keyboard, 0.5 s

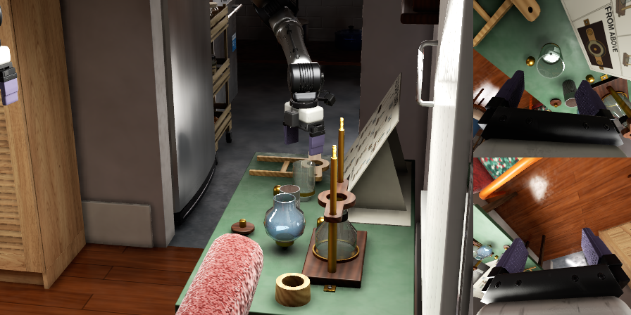R -532 466 1599, 0 100 0, -90 0 45, 94. L 150 692 1860, 0 100 0, 56 0 -83, 89. Base. Camera 845, -1 36 93, 100 3 0

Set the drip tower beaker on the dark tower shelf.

L> d1 f18 w4
